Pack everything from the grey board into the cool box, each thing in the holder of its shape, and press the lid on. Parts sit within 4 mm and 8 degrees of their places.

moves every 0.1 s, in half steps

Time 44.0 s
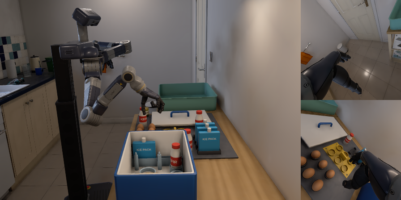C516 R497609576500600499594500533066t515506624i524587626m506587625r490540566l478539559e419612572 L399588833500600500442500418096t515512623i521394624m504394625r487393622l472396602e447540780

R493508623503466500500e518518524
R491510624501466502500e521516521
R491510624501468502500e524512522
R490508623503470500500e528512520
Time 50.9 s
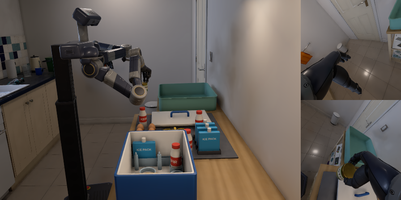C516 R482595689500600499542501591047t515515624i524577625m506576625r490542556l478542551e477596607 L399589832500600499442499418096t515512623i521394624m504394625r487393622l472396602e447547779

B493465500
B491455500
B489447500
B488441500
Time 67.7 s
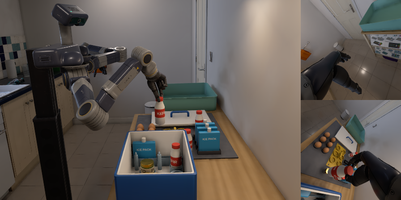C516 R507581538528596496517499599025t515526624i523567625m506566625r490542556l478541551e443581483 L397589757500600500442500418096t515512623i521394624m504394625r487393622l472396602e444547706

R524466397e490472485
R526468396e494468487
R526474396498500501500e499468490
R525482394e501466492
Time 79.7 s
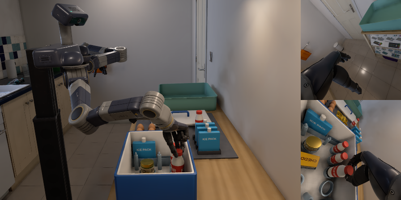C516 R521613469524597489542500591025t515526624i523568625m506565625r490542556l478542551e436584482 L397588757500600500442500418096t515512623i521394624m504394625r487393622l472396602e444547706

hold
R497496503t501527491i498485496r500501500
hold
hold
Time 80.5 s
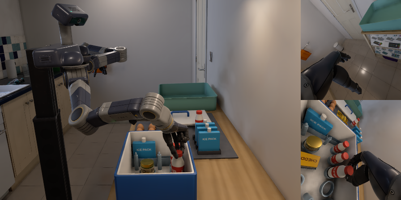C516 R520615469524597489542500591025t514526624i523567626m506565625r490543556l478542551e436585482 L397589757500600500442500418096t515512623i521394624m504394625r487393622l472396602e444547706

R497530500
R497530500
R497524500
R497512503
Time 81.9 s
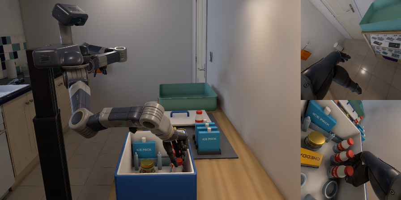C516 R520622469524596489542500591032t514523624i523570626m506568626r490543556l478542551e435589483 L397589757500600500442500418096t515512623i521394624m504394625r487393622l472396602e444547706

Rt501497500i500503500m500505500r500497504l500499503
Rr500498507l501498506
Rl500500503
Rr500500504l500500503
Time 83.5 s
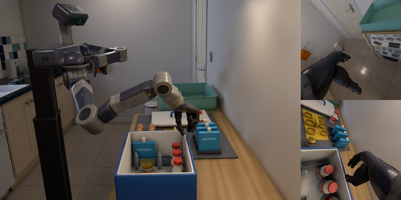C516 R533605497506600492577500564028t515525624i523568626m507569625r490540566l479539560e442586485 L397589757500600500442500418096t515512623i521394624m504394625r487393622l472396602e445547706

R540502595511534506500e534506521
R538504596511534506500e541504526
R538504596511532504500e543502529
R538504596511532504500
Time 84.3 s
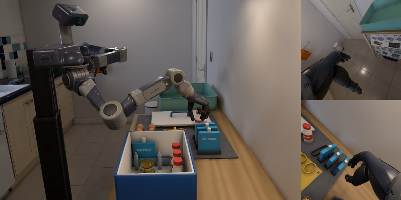C516 R550607540498600509598500519028t515525624i523568626m507569625r490540566l479539560e461587499 L397589757500600500442500418096t515512623i521394624m504394625r487393622l472396602e444547706

R537504595511530501500e549490550
R537508595510528499500e548492556
R537514592511530498500e544496560
R534518585511532498500
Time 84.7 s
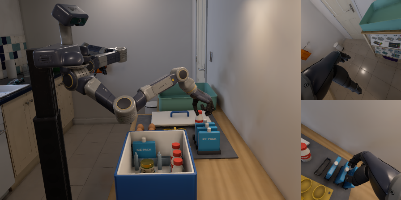C516 R560609561500599517600500496028t515525624i523568626m507569625r490540567l479539560e471585511 L397589757500600500442500418096t515512623i521394624m504394625r487393622l472396602e444547706

R524526564511532498500
R515532542513530497500
R507528520510524496500
R500520506506516498500
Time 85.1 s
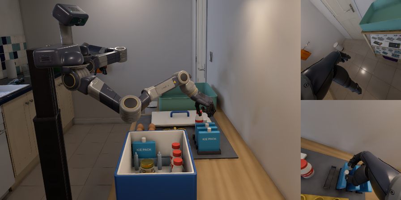C516 R564615572506597524597500475028t515525624i523568626m507569625r490540567l479539560e474588519 L397589758500600500442500418096t515512623i521394624m504394625r487393622l472396602e444547706

R497508500
R499502498
hold
hold
hold
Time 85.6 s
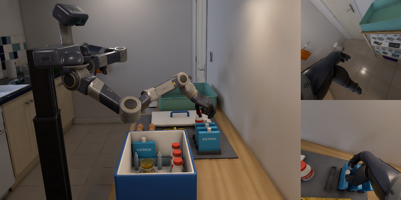C516 R564616572507597525596500472028t515525624i523568626m507569625r490540567l479539560e474589520 L396589757500600500442500418096t515512623i521394624m504394625r487393622l472396602e444547706

hold
hold
R498500494
hold
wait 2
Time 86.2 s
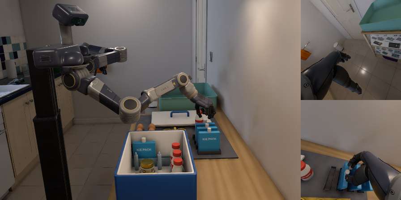C516 R564616571508597525596500472028t515525624i523568626m507569625r490540567l479539560e474589519 L396589757500600500442500418096t515512623i521394624m504394625r487393622l472396602e444547706

R500510500
R501522502t500504500i500495500m500496500
R500528500t500505500
R499526498t500505500i500494500m500496500
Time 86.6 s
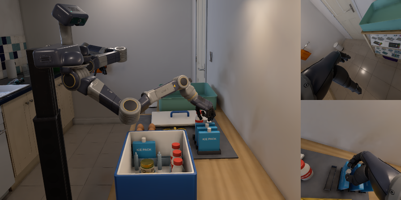C516 R565620572507597525596500472022t515528624i523565626m507566625r490540567l479539560e473591520 L396589757500600500442500418096t515512623i521394624m504394625r487393622l472396602e444547706

R497516497t500505500i500494500m500496500
Rt500504500i500494500m500496500
Rt500504500i500494500m500496500
R499498498t500499500m500496501
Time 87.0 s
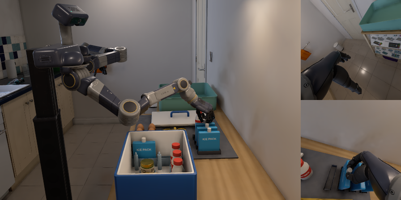C516 R565623572507597525596500472014t515532625i523560626m507562625r490540567l479539560e473592520 L396589757500600500442500418096t515512623i521394624m504394625r487393622l472396602e444547706

Rt500499500i500499499m500495500
R499500498501500502500t500502499i500497499m499500500
Rt501511497i499494498m499498498r500500499l500500499
Rt502518495i499491498m499496498r500500497l500500497
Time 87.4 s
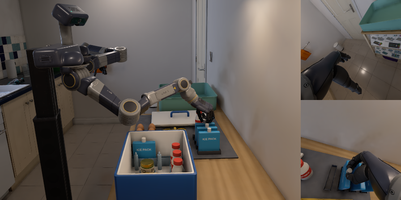C516 R565623572507596525596500472012t515532624i524557626m506560625r490540566l479539560e473592520 L397589757500600500442500418096t515512623i521394624m504394625r487393622l472396602e444547706

Rt502519494i498491497m500494497l501500497
Rm500494497r500500497
R499492498i498490496m500493497r500500497l501501497
R499480498
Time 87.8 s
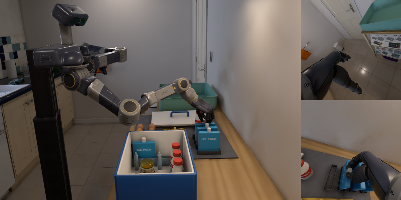C516 R565622572507597525596501472009t515534624i524557626m506559625r490540563l479539556e473592521 L396589757500600500442500418096t515512623i521394624m504394625r487393622l472396602e444547706

R499460498t502518494r500500497e510476496
R497444497m500492497r500500497l500500498e515468495
R497440497l500500498
R496450498r500501497l500500498
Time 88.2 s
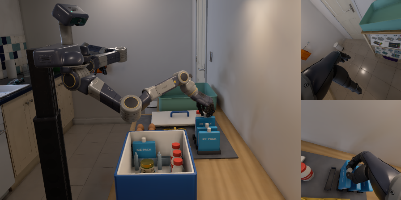C516 R565613572507596525596500472009t514534624i525556626m506560625r490540559l479540553e475586520 L396589757500600500442500418096t515512623i521394624m504394625r487393622l472396602e444547706

R497468500
hold
Rr499501499l500501499
hold
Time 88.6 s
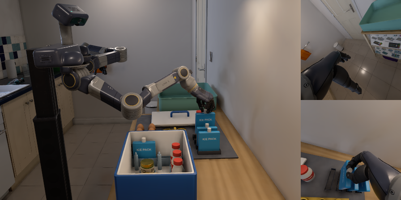C516 R565609572507597525596501472009t514534624i525556626m506560625r490541557l479540552e476585520 L397589757500600500442500418096t515512623i521394624m504394625r487393622l472396602e444547706

hold
R497480497t503518494i497490496r500501499l500501499
R496458495499502498500
R488428489500502497500
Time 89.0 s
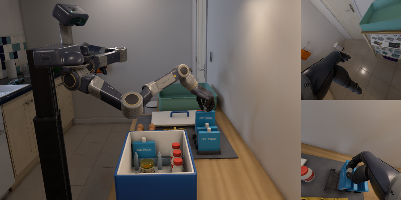C516 R565605571507597525596500472009t514534624i524556626m506560625r490542556l478542551e477583520 L397589757500600500442500418096t515512623i521394624m504394625r487393622l472396602e444547706

R479408479500502497500e506462482
R463406460500502497500e497462466
R449418444500502497500e485476455
R437440427502502499500e471494445
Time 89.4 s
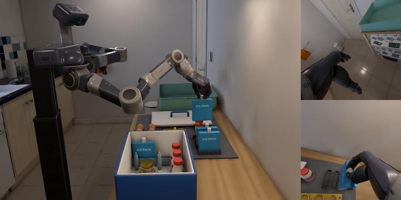C516 R558586564510596525595498470009t514534624i524556626m506560625r490542556l478542551e476577513 L397589758500600500442500418096t515512623i521394624m504394625r487393622l472396602e444547706

R431458420502502499500e460506439
R425472417502502499500e451514437
R424476415
R424478415500502500500
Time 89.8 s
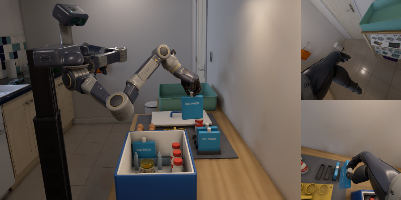C516 R542579547512596526595496469009t514534624i524556626m506560625r490542556l478542551e465579499 L397589757500600500442500418096t515512623i521394624m504394625r487393622l472396602e444547706

R424478415500502497500
R424478415
R424480415500502500500e435512456
R424482415500502500500t504518493m499491495r500501500e433512460
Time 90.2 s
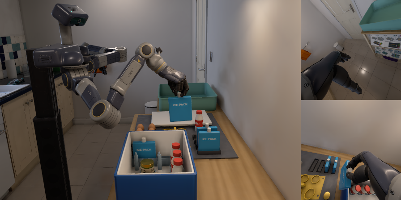C516 R526575529515596525594494467009t514534624i524556626m506560625r490542556l478542551e451583489 L397589757500600500442500418096t515512623i521394624m504394625r487393622l472396602e444547706

R426488418502502499500e433518468
R440502433e442526482
R457518453500502500500e451532492
R476546476e457546505
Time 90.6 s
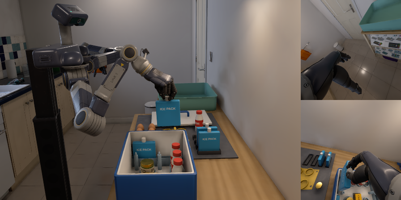C516 R513575514516595525594494465009t515534624i524556626m506559624r490543556l478542551e438589485 L396588757500600500442500418096t515512623i521394624m504394625r487393622l472396602e444547706

R492570491500500500500e460558518
R499584498e458566528
R497590500e456568535
R497586500e459564538
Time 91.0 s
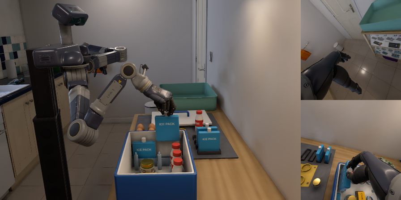C516 R513593513516595526594494466009t515534624i524556626m506559624r490543556l478542551e429603490 L397589757500600500442500418096t515512623i521394624m504394625r487393622l472396602e445547706

R497578500e462556538
R497560500e469542532
R497542500e478528524
R499520498
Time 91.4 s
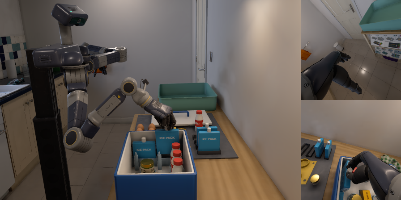C516 R513607513516595526594494466009t515534624i524556626m506559624r490543556l478542551e422612498 L396589757500600500442500418096t515512623i521394624m504394625r487393622l472396602e444547706

hold
hold
hold
R501500504502494496500
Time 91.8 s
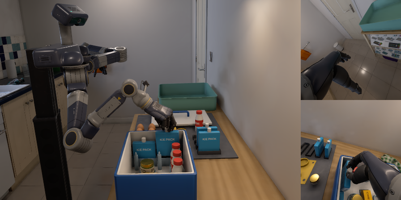C516 R513608513516595526594494465009t515534624i524556626m506559624r490543556l478542551e422613498 L397589757500600500442500418096t515512623i521394624m504394625r487393622l472396602e444547706

R504504507505488493500
R503512503505490496500
R499516498503496497500t502518494m500492497
R497514500
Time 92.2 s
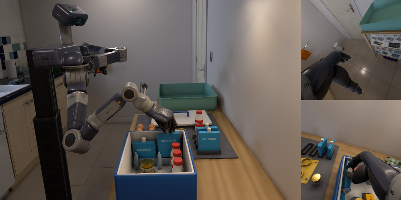C516 R514611514517594529595492471009t515534624i524556626m506559624r490543556l478542551e420615501 L397589757500600500442500418096t515512623i521394624m504394625r487393622l472396602e444547706

R497508500
R492504499
R489502499
R494504500500500503500
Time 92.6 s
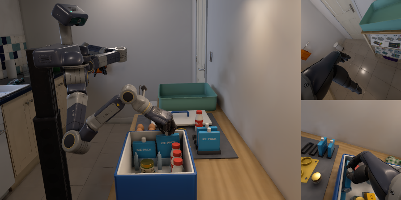C516 R513612514518594529595491471009t515534624i524556626m506559625r490543556l478542551e418617502 L397589757500600500442500418096t515512623i521394624m504394625r487393622l472396602e444547706

R503508500500500506500
R510520502498500507500
R511528504497500508500
R510530505497500508500
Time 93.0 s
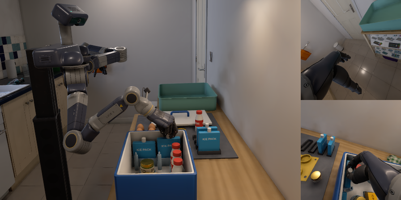C516 R514617515512595528596496471009t515534624i524556626m506559625r490543556l478542551e420616502 L397589757500600500442500418096t515512623i521394624m504394625r487393622l472396602e445547706

R505526503497500505500
R501514502e499500498
hold
hold
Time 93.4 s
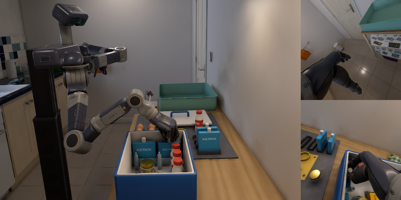C516 R515621515510596526596498471009t515534624i524556626m506559625r490543556l478542551e421616502 L397589757500600500442500418096t515512623i521394624m504394625r487393622l472396602e444547706

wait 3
R497498500
R498498501
hold
hold
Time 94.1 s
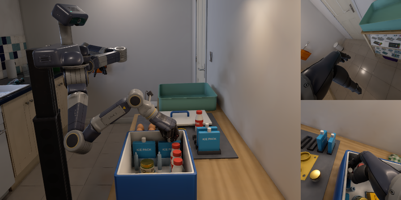C516 R516621516510596526596498471009t515534624i524556626m506559625r490543556l478542551e421616502 L397589757500600500442500418096t515512623i521394624m504394625r487393622l472396602e444547706

hold
R497500500t501509497i499494498m500496498
Rt501500500i500499500m500499500
Rt500498500i500502500m500502500
Rt500497500i500503500m500503500
Rt500497500i500504500m500504500
Rt500496500i500507500m500505500r500499502l500499501
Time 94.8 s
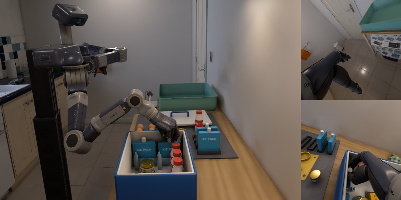C516 R516621516510596526596498471015t515531624i524560626m506562625r490543556l478542551e421616502 L396589757500600500442500418096t515512623i521394624m504394625r487393622l472396602e444547706

Rt500498500m500502500r500500504l501497503
Rr500499504l500499504
R499490498r500497504l500499503
R499476498r500498504l500499506
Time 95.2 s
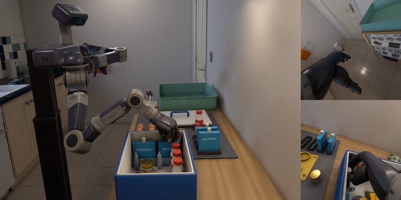C516 R516620516510596526596498471021t515529624i524565626m506564625r490541561l478540554e421616502 L396589757500600500442500418096t515512623i521394624m504394625r487393622l472396602e445547706

R497454500t500492500i499508499m501509500r500499505
R497434500t500488500i499511499m501512500
R504432510498500501500r500500502
R512444526497500503500i500505500r500500501e548456469
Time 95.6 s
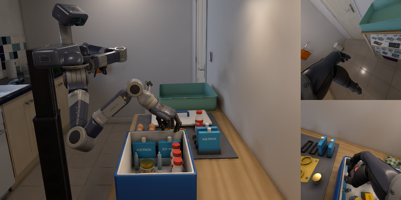C516 R516608517510596526596498471041t515519624i523575625m507575625r490540565l478539559e427610496 L396589757500600500442500418096t515512623i521394624m504394625r487393622l472396602e445547706

R523462551496500501500t500498500e555462484
R537478576496500501500e568468499
R543492592496500501500e577472513
R546500595496500501500
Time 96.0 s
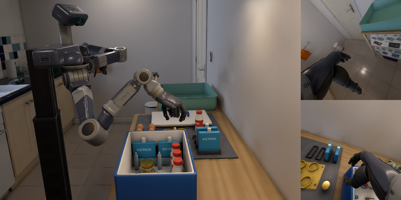C516 R523603532508597523596498471045t515517624i524576625m507576625r490540566l478539559e441602495 L397589757500600500442500418096t515512623i521394624m504394625r487393622l472396602e445547706

R546504595
R546506595498500501500
R543508595496500501500
R543508595496500501500e569472549
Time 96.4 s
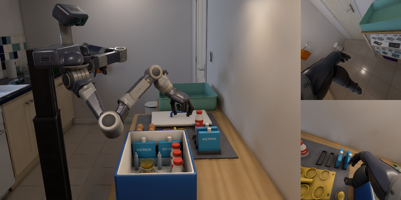C516 R534604553507598520596499471045t515517624i524576625m507576625r490540566l478539559e458598504 L397589757500600500442500418096t515512623i521394624m504394625r487393622l472396602e444547706

R546508595497500500500e567468553
R544508594497500500500e564470561
R544508594496500501500e559470568
R544506594e554468575
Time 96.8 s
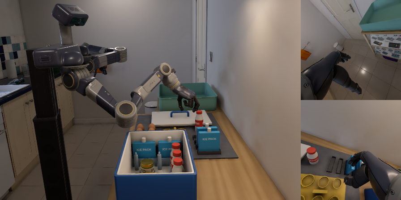C516 R543606571506598517596500471045t515517624i524576625m507576625r490540566l478539559e472591517 L397589757500600500442500418096t515512623i521394624m504394625r487393622l472396602e444547706

R544508594497500500500
R544508594496500501500
R544508594
R544512594497502500500
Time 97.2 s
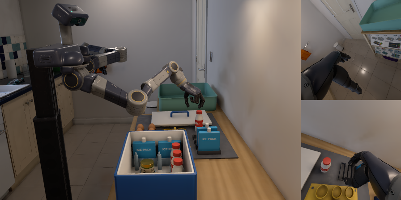C516 R555608595504599514596500471045t515517624i524576625m507576625r490540566l478539559e481584535 L397589757500600500442500418096t515512623i521394624m504394625r487393622l472396602e444547706

R543522587497502500500
R541530581497500500500
R530536562497500500500
R516534534497500500500
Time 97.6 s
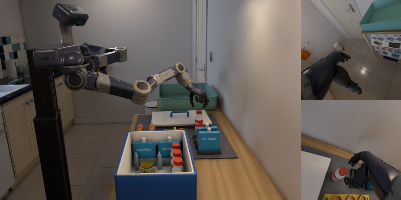C516 R563614611503599511596501471045t515517624i524576625m507576625r490540566l478539559e484578556 L396589758500600500442500418096t515512623i521394624m504394625r487393622l472396602e444547706

R505526509497500500500
hold
hold
R499500496
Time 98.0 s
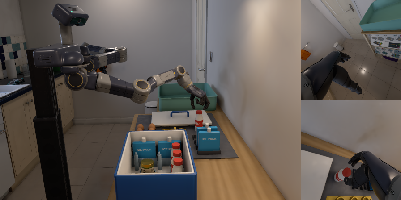C516 R564618614503599510596500471045t515517624i524576625m507576625r490540566l478539559e483578559 L396589757500600500442500418096t515512623i521394624m504394625r487393622l472396602e444547706

hold
hold
R497510497
R499522496502500499500t500505500i500496500m500496500e499506498
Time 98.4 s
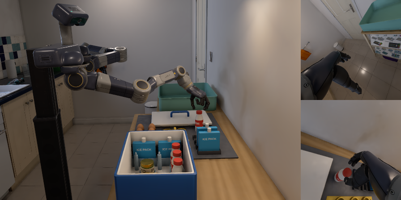C516 R564619614503599510596500471045t515517624i524576625m507576625r490540566l478539559e483578559 L396589758500600500442500418096t515512623i521394624m504394625r487393622l472396602e444547706

R499526496e499506498
R499524496t500505500i500496500m500495500
R497514497t500504500i500496500m500496500
Rt500504500i500496500m500496500
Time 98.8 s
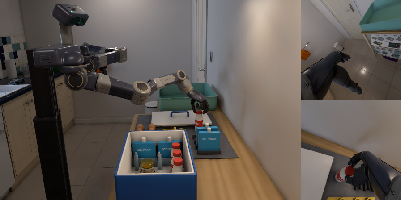C516 R565624614503599510596500471034t515522624i524572625m507571625r490540566l478539559e483580558 L397589757500600500442500418096t515512623i521394624m504394625r487393622l472396602e444547706

Ri500496500m500496500
Rt500504500i500496500m500496500
Rt500499500i500496500m499500500
Ri500496500m500501500
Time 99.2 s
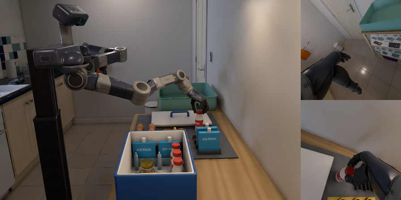C516 R564624614503599510596500471030t515523625i524567625m506569625r490540566l478539559e483580558 L396589758500600500442500418096t515512623i521394624m504394625r487393622l472396602e444547706

Rt500501500i500501500m500499500
Rt501513497i499497499m500494498r500500499l501501499
Rt502522495i499493498m499490497r500500497l501501497
Rt501519495
Rt501519495i499491498m500490497r500500497
